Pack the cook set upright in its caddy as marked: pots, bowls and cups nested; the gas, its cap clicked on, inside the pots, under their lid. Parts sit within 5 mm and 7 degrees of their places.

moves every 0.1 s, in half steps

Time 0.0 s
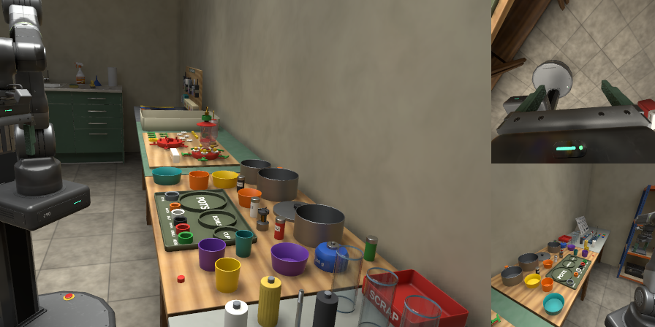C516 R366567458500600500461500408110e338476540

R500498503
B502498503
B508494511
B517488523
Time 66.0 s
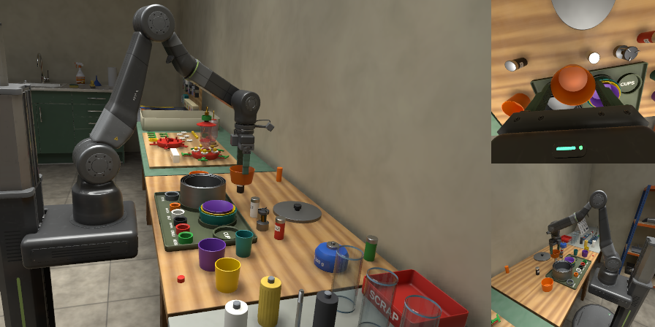C516 R502595557500600500521500402087e433482536

R443480409
R443496409
R444516411
R448530415
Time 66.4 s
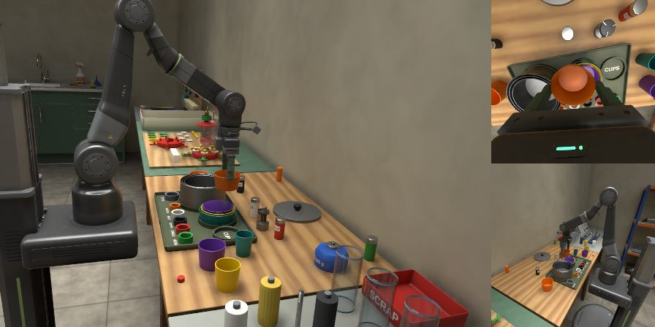C516 R490596537500600500521500402087e422477526

R461538436
R474540461
R487530482500500500500
R495518494
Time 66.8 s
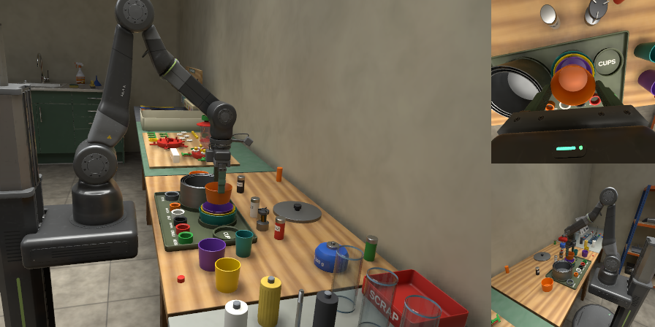C516 R486604530500600500521500402087e423477524

hold
R499502498
hold
hold
R500512500
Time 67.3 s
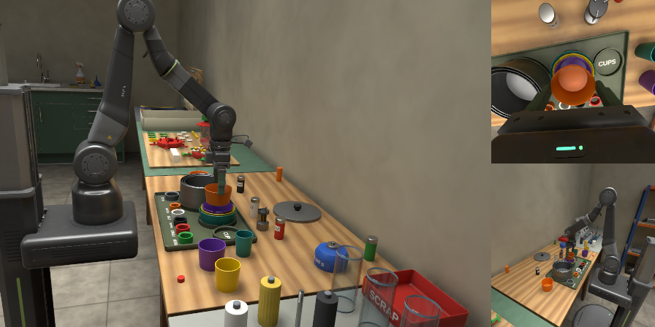C516 R486605530500600500521500402087e423477524

R500528500
R500542500
R498548501
R498542501
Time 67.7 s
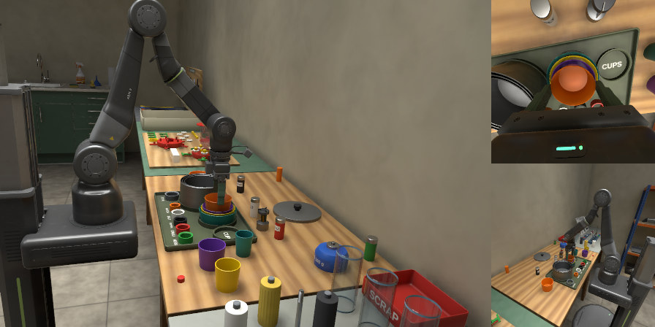C516 R486614530500600500521500402087e431480527

R499532498
R499522498
R499512498500500500510
hold
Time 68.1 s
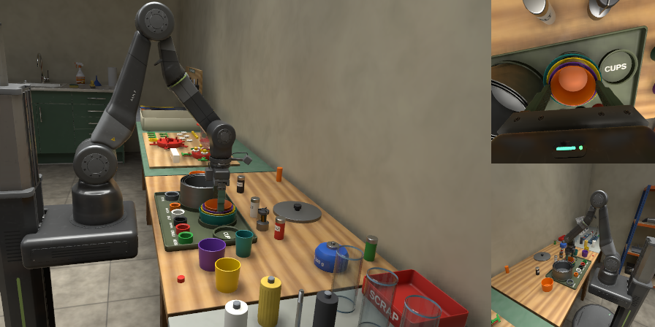C516 R486618530500600500521500402089e435482529

R497500500
hold
hold
hold
R500478500
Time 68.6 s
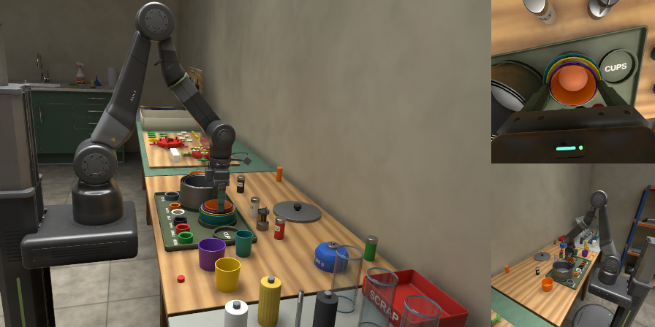C516 R486618530500600500521500402097e435482529

R498458504
R491444521
R484440540
R477446565
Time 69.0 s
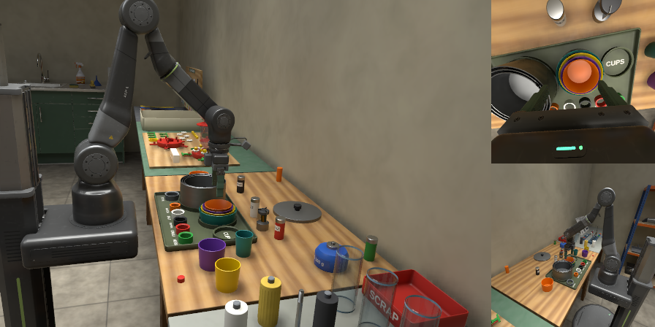C516 R484606536500600500521500402097e425478527

R473460585
R471472594
R469480596
R468488597
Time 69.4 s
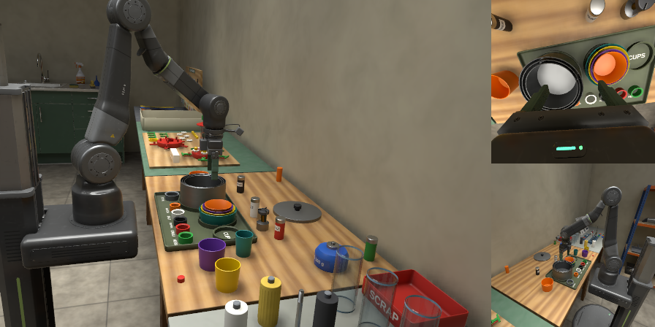C516 R478600556500600499521499402097e417477530

R468494597
R469498598
R469502598
R469508598
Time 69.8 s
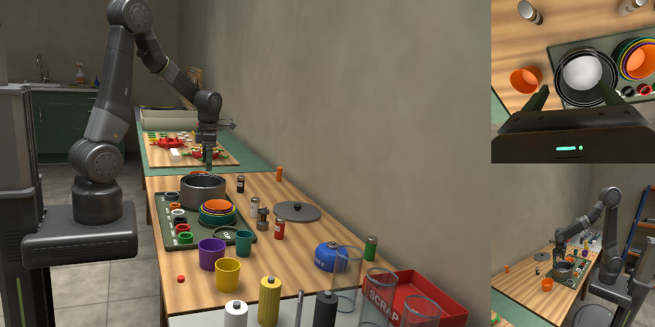C516 R471600578500600499521499402097e416478537

R469512598
R469518596
R469522593
R471532589
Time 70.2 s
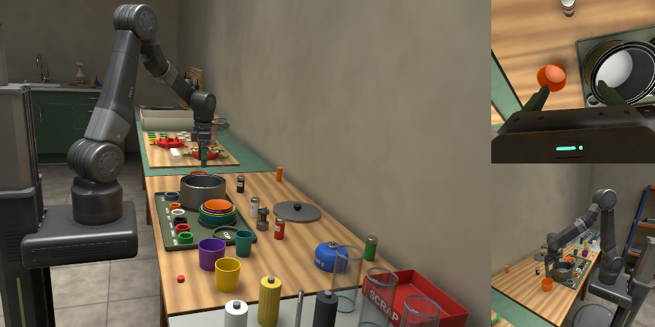C516 R464604599500600499521499402097e417481549

R473540582
R482542558
R489538533
R495526512
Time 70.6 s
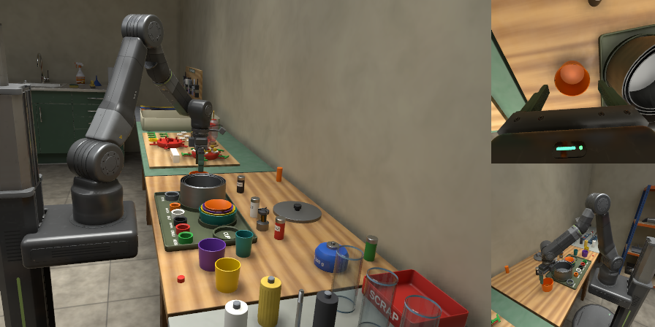C516 R461613610500600499521499402097e419487561

R498514501
R499506498
hold
hold
hold
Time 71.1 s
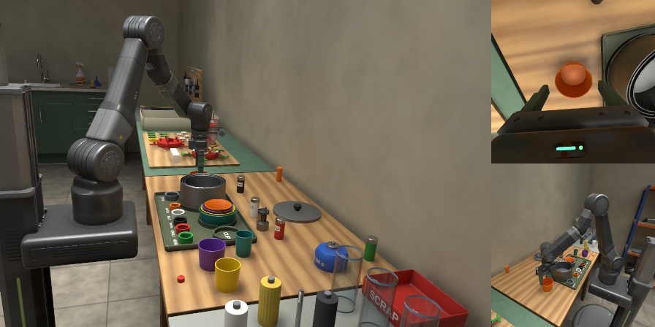C516 R461614610500600500521500402097e419488563

hold
hold
R502498496
R500498494
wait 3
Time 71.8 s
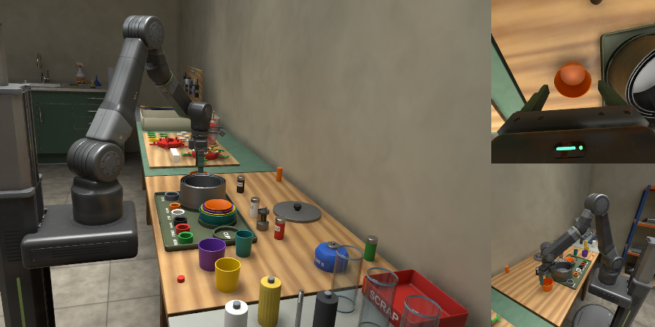C516 R461614610500600500521500402097e419488563

R499514498
R499528498
R499528498
R500516497
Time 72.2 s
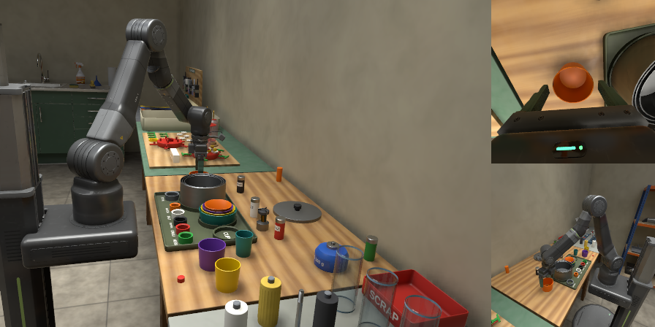C516 R461619610500600500521500402097e421490565

R500508497
hold
hold
R499496498500500500481
hold
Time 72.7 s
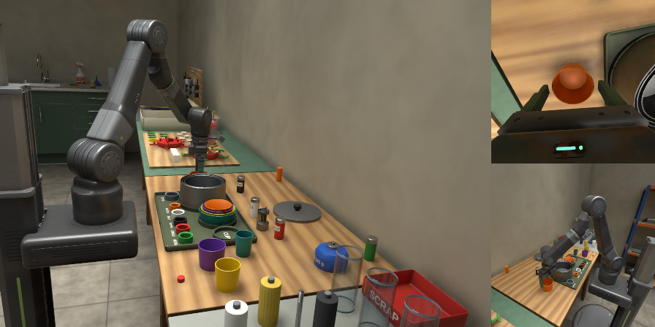C516 R461620610500600500521500402097e421490566

hold
hold
R500500497
hold
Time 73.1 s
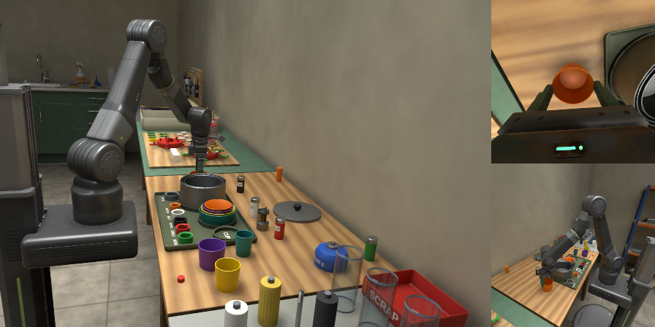C516 R461620610500600500521500402081e421490566

hold
R500500497500500500496
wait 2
R499476498
R499450496
R501420492
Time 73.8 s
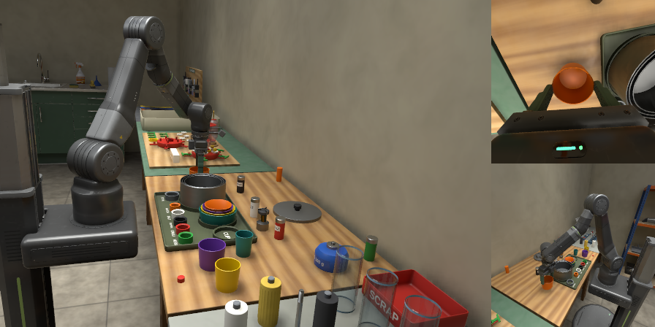C516 R461613610500600500521500402081e419488563

R504402483500502500500
R511400464500504500500
R518412442500508500500
R524430421500510500500
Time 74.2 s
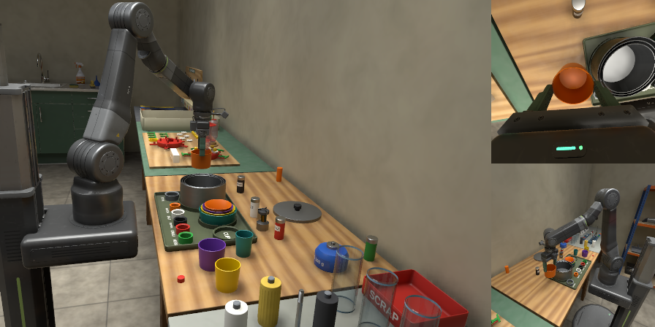C516 R464593600500600500517500401081e414480548

R529448409500510500500
R533464400500512500500
R533474397499512498500
R533484395499512498500
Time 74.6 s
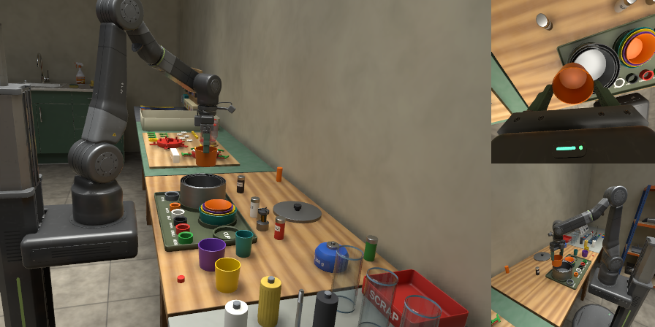C516 R471585579500600500509500400081e410476533

R535492393499512498500
R535498393498512501500
R535502393498512501500
R536508395499512498500
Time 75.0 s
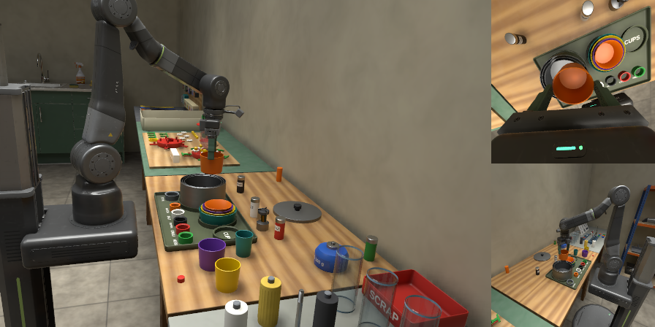C516 R478585556499600501499501400081e409474525

R534512396499512498500
R533516395499512498500
R534520396499514498500
R534526396497512500500
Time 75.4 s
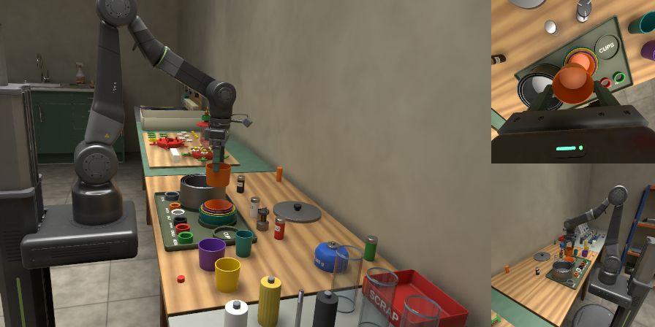C516 R484588536500600501491501400081e412475521

R536530398497512500500
R535536400499512498500
R532542403499512498500
R529554411500510500500
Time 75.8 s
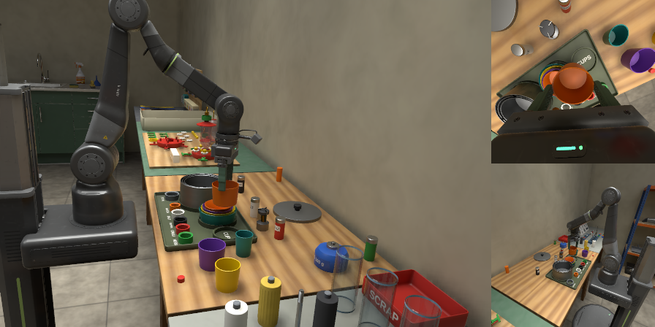C516 R492597512500600501481501402081e422476519

R524564424500508500500
R516564452497506500500
R507556481
R500538497499500498500
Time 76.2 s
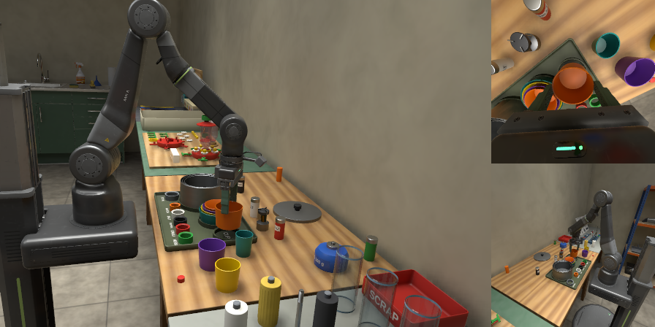C516 R495610504500600500478500403081e435481516

R498520501
R498508501
hold
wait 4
R498498501
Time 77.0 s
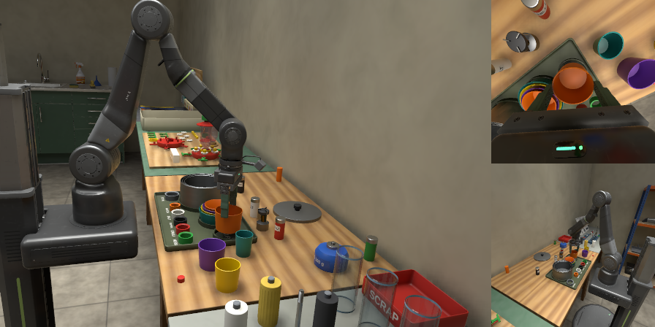C516 R495612504500600500478500402081e438482516

R497498503
hold
hold
hold
R500512500
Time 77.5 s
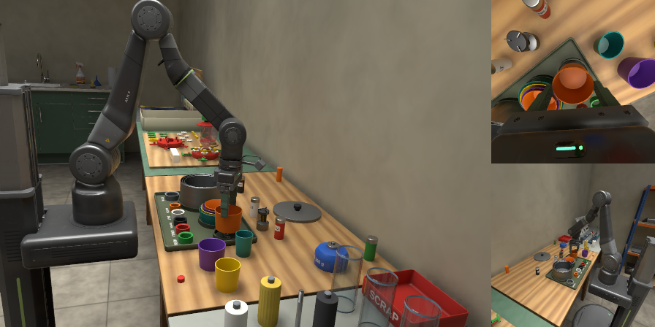C516 R495612504500600500478500402081e437482517

R498524501
R498528501
R497522500
R497516500
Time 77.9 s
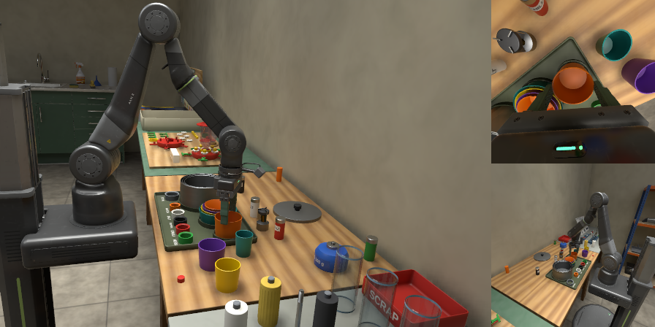C516 R495618504500600500478500402081e442484517

R497510500500500500510
hold
hold
hold
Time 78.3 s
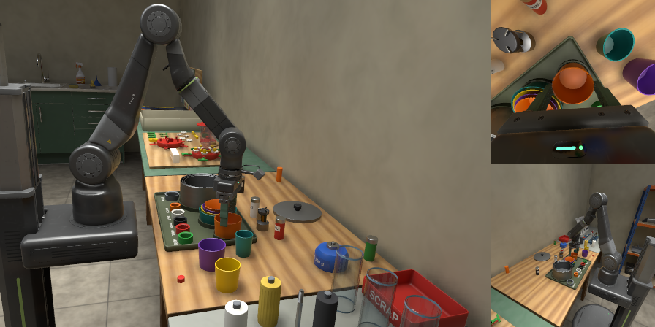C516 R495619504500600500478500402090e443484517

R500500500
hold
hold
hold
R497478500
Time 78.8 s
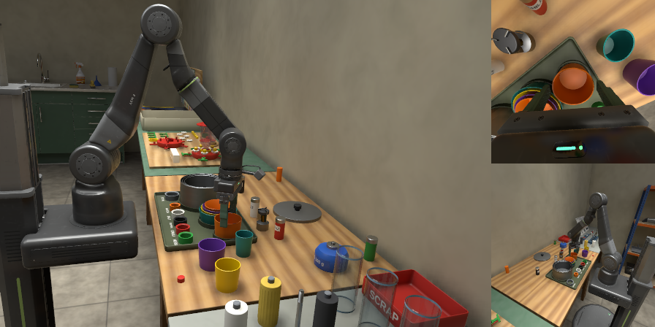C516 R495619504500600500478500402091e443484517

R496458493
R490452464500498500500
R482458433500496500494
R480472409500494500500
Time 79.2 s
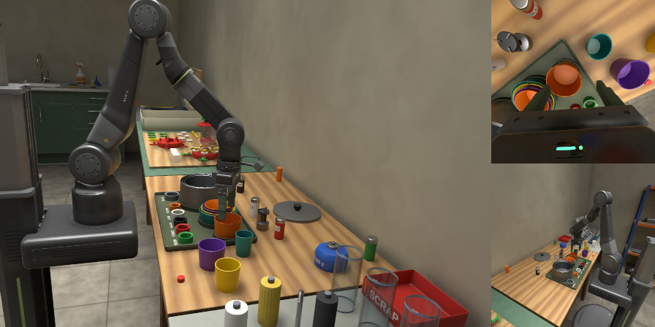C516 R493610497500600500479500402091e436481513

R476488396500494500500
R475502392500494500500
R475510395498492501500
R481520414
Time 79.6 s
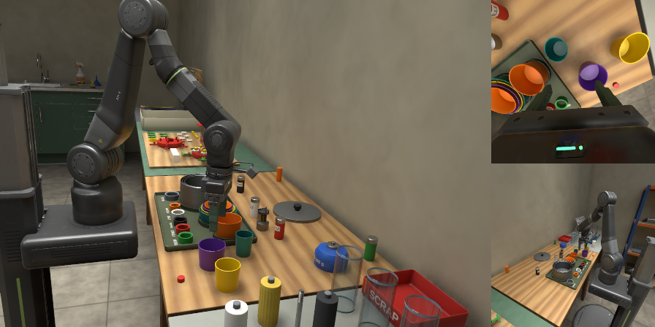C516 R488609474500600501484501401085e435481504

R486524438497496500500
R492520467
R495514488
R496508498500500500500
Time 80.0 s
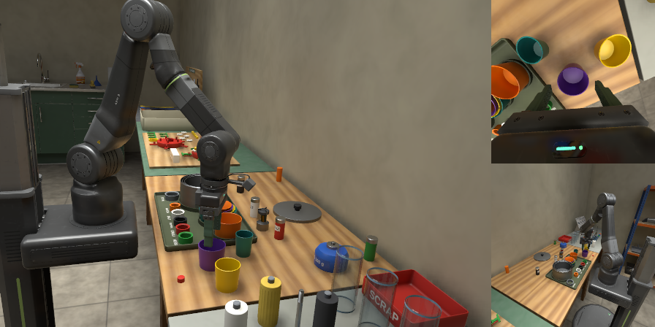C516 R487614465500600500486500401085e439483499

hold
hold
hold
R500514503
R500528503
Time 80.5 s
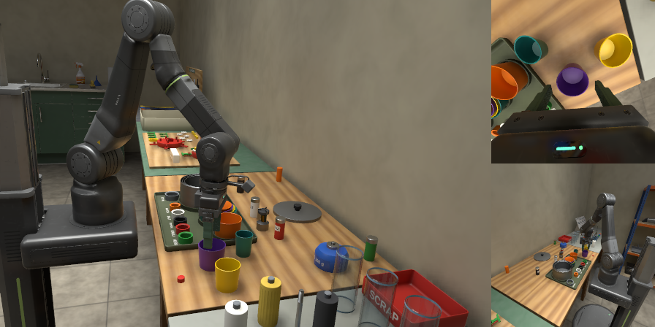C516 R486615465500600500486500401085e440484498

R500528500
R498518501
hold
hold
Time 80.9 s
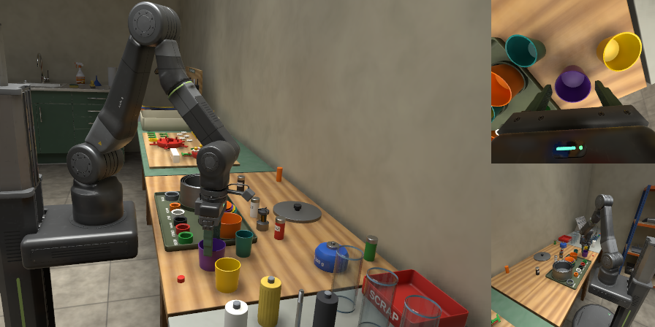C516 R487620465500600500486500401085e443486497

R498498501500500500482
hold
hold
hold
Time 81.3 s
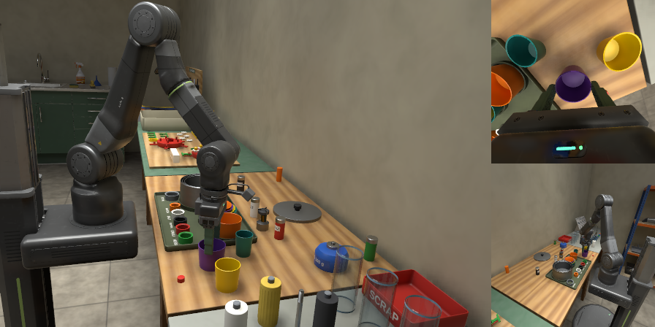C516 R487620465500600500486500401070e443486497

hold
hold
R498478501500500500496
R498454504
R502430517
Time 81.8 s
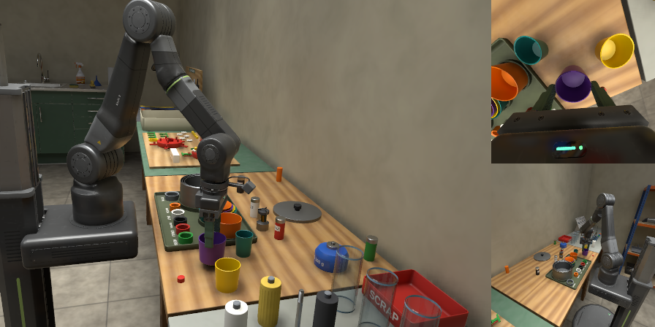C516 R487613465500600500486500401070e440484498

R505418533
R512420556
R514436575
R518456591
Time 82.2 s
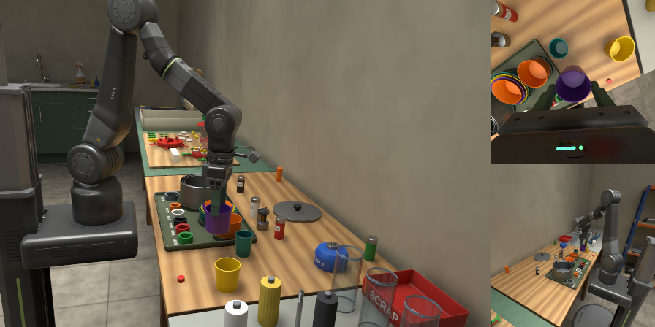C516 R490598478500600500486500401070e428478507

R520472596
R520490599
R519502595
R514514575
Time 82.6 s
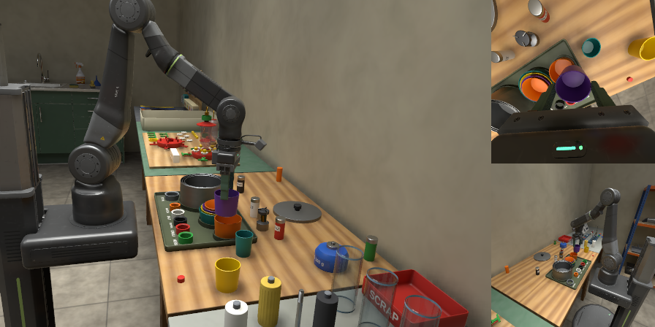C516 R494596499500600500486500401070e425477514

R510520552
R505518527
R501512510
R498506501
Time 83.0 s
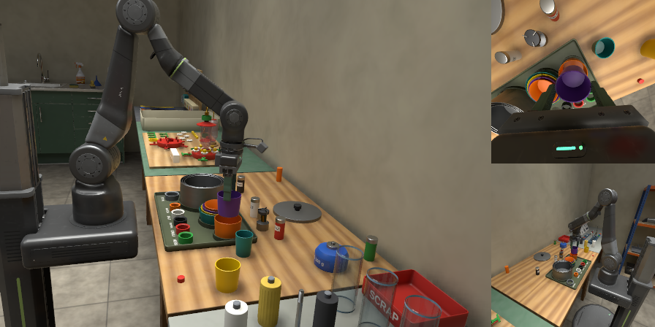C516 R495600504500600500486500401070e428478516

hold
hold
R498516501
R498534501
R500550500
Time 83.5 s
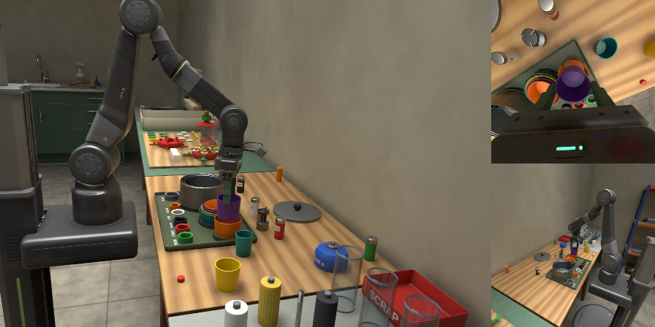C516 R495603504500600500486500401070e431479516

R500558500
R497554500
R497544500
R497528500
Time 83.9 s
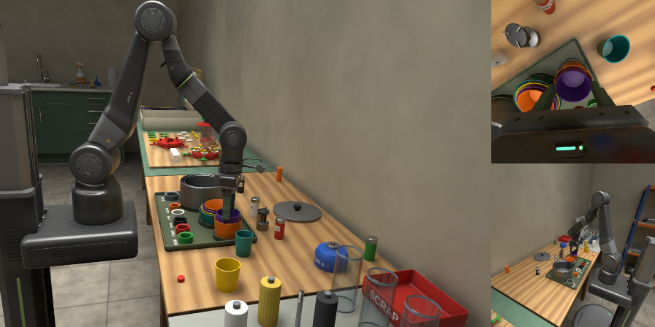C516 R495615504500600500486500401070e440483517

R497516500499500498510
hold
R498500501500500500500
hold
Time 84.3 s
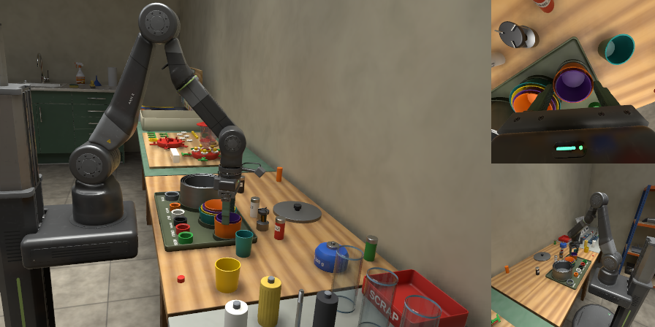C516 R495617504500600500486500401080e442484517

hold
hold
R497478497
R498458489
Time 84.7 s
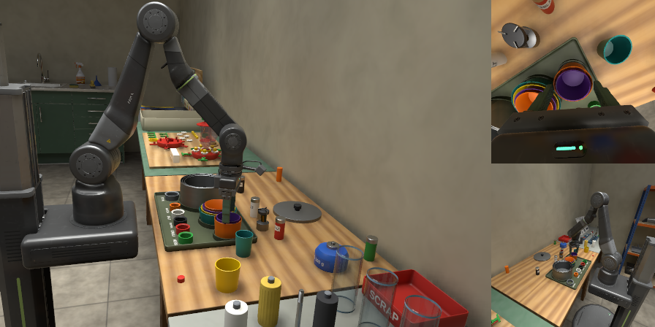C516 R495614504500600500486500401080e441483517

R500452457
R502456426500500500494
R504468407
R504480398
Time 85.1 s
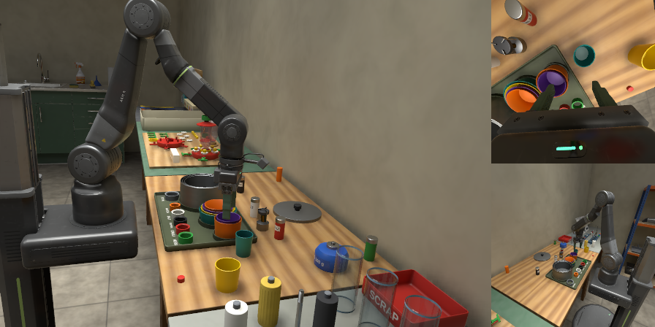C516 R496606487500600500486500401074e436481511

R503490394
R504496391
R502502392
R503508394
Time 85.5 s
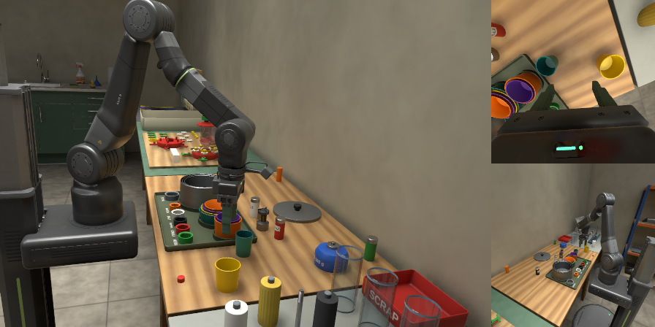C516 R497606464500600501486501401074e439483501

R503516397
R504522401
R503526421
R501526446
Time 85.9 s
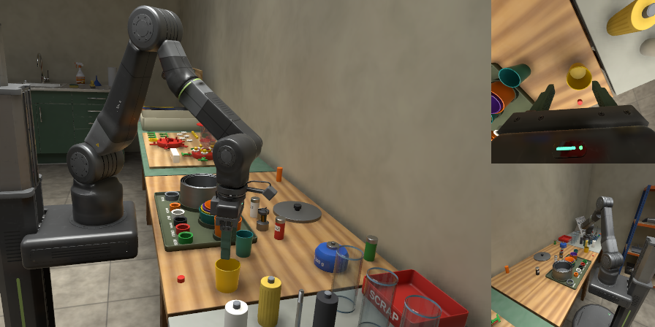C516 R498611444500600501486501401074e446489489

R499520474
R498512491
R498506501
hold
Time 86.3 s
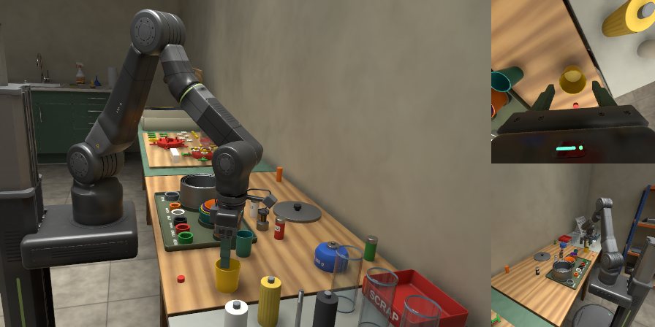C516 R498614442500600500486500401074e448491486

hold
R498498501
R498500501
R498514501
R498526501
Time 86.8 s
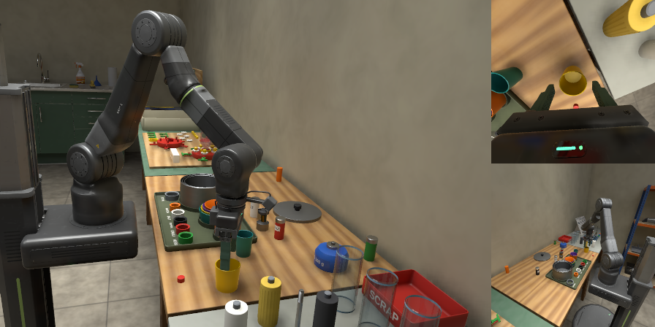C516 R498616442500600500486500401074e449491486

R498526501
R498516501
R498506501
hold
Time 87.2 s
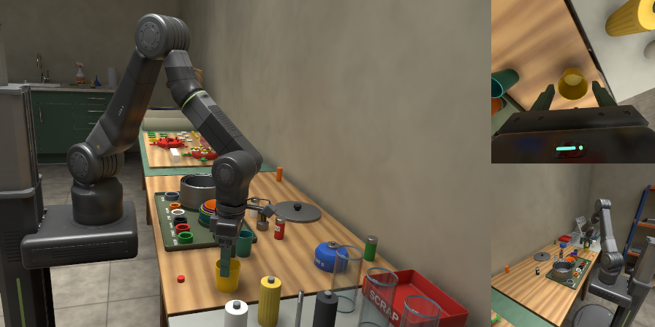C516 R498619442500600500486500401074e451493485

R498500501500500500482
hold
hold
hold
hold
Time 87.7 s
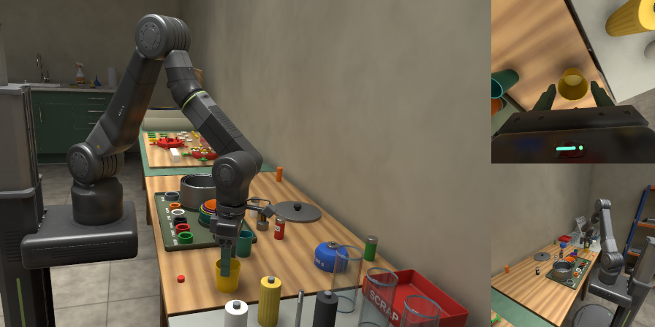C516 R498620442500600500486500401059e451493485

hold
hold
R497498503500500500496
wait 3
R498474504
R497450515
